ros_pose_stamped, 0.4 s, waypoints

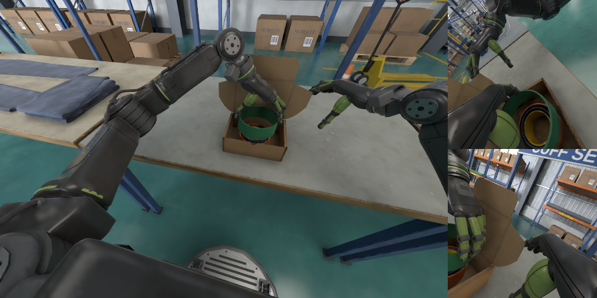R 569 -161 145, 29 43 -86, 81 36 45, 96, tips 15 -12 123, 21 106 124, 4 106 125, -13 107 122, -28 103 103. L 513 7 113, -1 0 -100, -12 99 0, 96, tips 15 21 118, 21 -114 119, 4 -114 121, -12 -110 120, -28 -106 101. Base. Head 14 48. Camera 99 18 412, 65 16 -74, 24 -97 0
right_pose: {position: {x: 0.5686, y: -0.1606, z: 0.1450}, orientation: {x: 0.497, y: 0.826, z: 0.267, w: 0.012}}
right_gripper: {position: 0.0960}
right_thumb: {thumb_x: 0.0149, thumb_y: -0.0125, thumb_z: 0.1228}
right_index: {index_x: 0.0209, index_y: 0.1061, index_z: 0.1241}
right_middle: {middle_x: 0.0038, middle_y: 0.1063, middle_z: 0.1254}
right_ring: {ring_x: -0.0126, ring_y: 0.1069, ring_z: 0.1218}
right_little: {little_x: -0.0276, little_y: 0.1030, little_z: 0.1030}
left_pose: {position: {x: 0.5134, y: 0.0073, z: 0.1127}, orientation: {x: 0.060, y: -0.998, z: 0.000, w: 0.005}}
left_gripper: {position: 0.0960}
left_thumb: {thumb_x: 0.0152, thumb_y: 0.0213, thumb_z: 0.1175}
left_index: {index_x: 0.0211, index_y: -0.1136, index_z: 0.1194}
left_middle: {middle_x: 0.0041, middle_y: -0.1136, middle_z: 0.1206}
left_ring: {ring_x: -0.0121, ring_y: -0.1097, ring_z: 0.1204}
left_little: {little_x: -0.0282, little_y: -0.1057, little_z: 0.1014}
base: {forward: 0.0000, left: 0.0000, turn_left: 0.000}
head: {pan: 0.247, tilt: 0.838}

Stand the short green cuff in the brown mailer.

right_pose: {position: {x: 0.5689, y: -0.1604, z: 0.1448}, orientation: {x: 0.497, y: 0.826, z: 0.266, w: 0.012}}
right_thumb: {thumb_x: 0.0151, thumb_y: -0.0125, thumb_z: 0.1233}
right_index: {index_x: 0.0209, index_y: 0.1063, index_z: 0.1241}
right_middle: {middle_x: 0.0039, middle_y: 0.1064, middle_z: 0.1253}
right_ring: {ring_x: -0.0125, ring_y: 0.1063, ring_z: 0.1218}
right_little: {little_x: -0.0278, little_y: 0.1046, little_z: 0.1023}
left_pose: {position: {x: 0.5146, y: 0.0075, z: 0.0531}, orientation: {x: 0.056, y: -0.998, z: 0.000, w: 0.004}}
left_thumb: {thumb_x: 0.0132, thumb_y: 0.0177, thumb_z: 0.1186}
left_index: {index_x: 0.0202, index_y: -0.1053, index_z: 0.1223}
left_middle: {middle_x: 0.0039, middle_y: -0.1110, middle_z: 0.1213}
left_ring: {ring_x: -0.0115, ring_y: -0.1065, ring_z: 0.1215}
left_little: {little_x: -0.0283, little_y: -0.1063, little_z: 0.1010}
head: {pan: 0.245, tilt: 0.838}
